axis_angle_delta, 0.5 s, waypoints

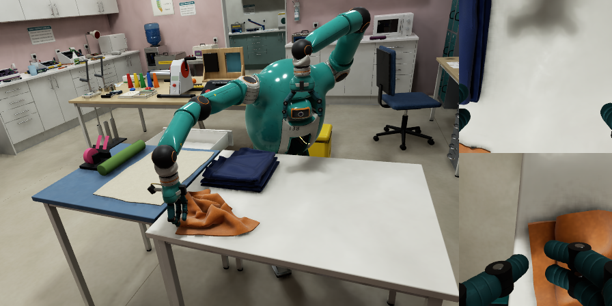R 495 -662 861, 0 2 -100, -87 49 2, 13, tips 0 -14 144, 12 15 146, -12 16 146. L 354 -121 1085, 1 0 -100, 54 84 0, 112, tips 0 65 145, 12 -64 147, -12 -64 147. Base. Camera 1380 -709 1476, -88 24 -41, 31 95 -10

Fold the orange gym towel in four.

right position: 0.2 0.2 -3.4; rotation: -0.03 0.54 0.84 0.1; gripper: 1.6; thumb: 0.0 -0.3 0.2; index: 0.0 0.2 0.1; middle: 0.0 0.1 0.1
left position: 0.0 0.0 0.0; gripper: 11.2; thumb: 0.0 0.0 0.0; index: 0.0 0.0 0.0; middle: 0.0 0.0 0.0
base: 0.0 0.0 0.0
